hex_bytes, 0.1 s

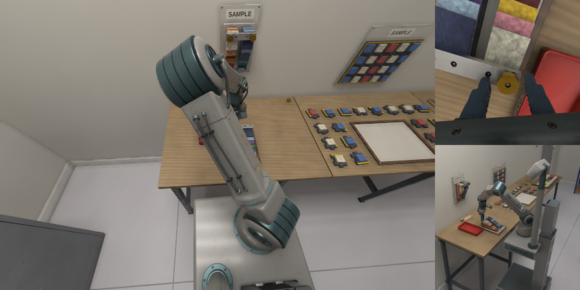R 69 595 523, 0 100 0, -90 0 -45, 42. Base. Head -5 56. Camera 695, 0 83 56, 100 0 0

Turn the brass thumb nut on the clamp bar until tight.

8008008008008008009D8800800800800800
